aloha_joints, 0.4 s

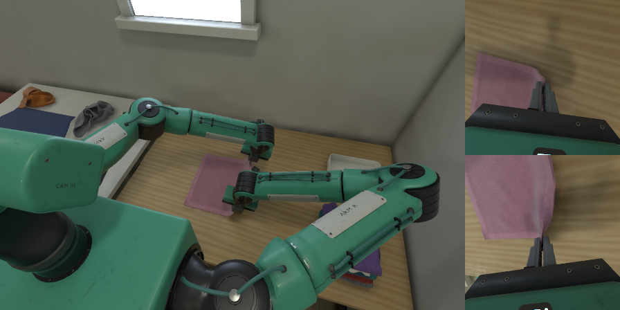R joints 91 47 -121 133 60 -53 93, 408 -143 75, 13 25 -96, 4 -97 -25, 4. L joints 88 -16 -114 57 82 -79 78, 638 -146 78, 25 26 -93, 6 -97 -25, 4. Torso joints 628. Base. Camera 16 -287 871, 60 22 -77, 28 -96 -5
[1.529, -0.271, -1.994, 0.997, 1.430, -1.383, 1.365, 0.04, 1.596, 0.824, -2.115, 2.317, 1.044, -0.931, 1.623, 0.04, 0.628, 0.000, 0.000, 0.000]

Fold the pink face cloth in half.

[1.565, -0.164, -1.948, 1.137, 1.428, -1.330, 1.387, 0.00, 1.645, 0.723, -2.091, 2.320, 1.113, -1.041, 1.701, 0.00, 0.629, 0.000, 0.000, 0.000]
